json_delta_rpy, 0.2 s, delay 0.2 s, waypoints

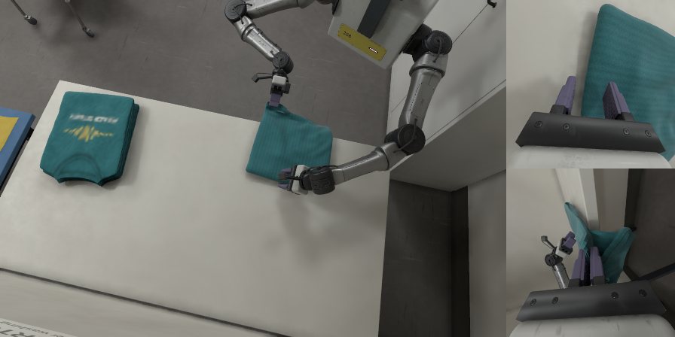R 479 -133 24, 86 41 -31, -27 -15 -95, 5. L 716 92 42, 14 -61 -78, -91 -39 14, 46. Base. Camera 1088 184 1138, -29 -18 -94, -61 79 3

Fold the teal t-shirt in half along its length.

{"right": {"position": {"x": -0.3, "y": 0.0, "z": 0.0}, "rotation": {"roll": 0.0, "pitch": -0.1, "yaw": -0.9}, "grip": 0.00}, "left": {"position": {"x": 0.2, "y": 0.2, "z": -10.7}, "grip": 0.50}, "base": {"forward": 0.1, "left": 0.0, "turn_left": 0.0}}
